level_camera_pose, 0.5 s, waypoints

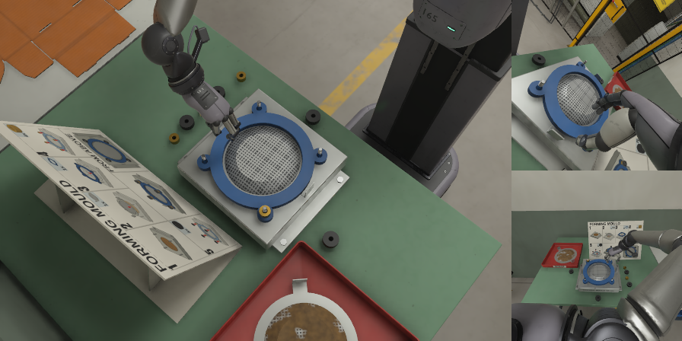R -96 859 467, -1 100 0, 75 0 -66, 49, tips 12 8 104, 20 70 105, 5 70 105, -8 34 56. Base. Camera 991, -3 92 39, 100 3 0
R476715367499600500575500434049t500500500i500500500m500500500r500500500 B500500500

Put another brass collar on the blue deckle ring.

R464731390500600500574500433049t501500500i500501500
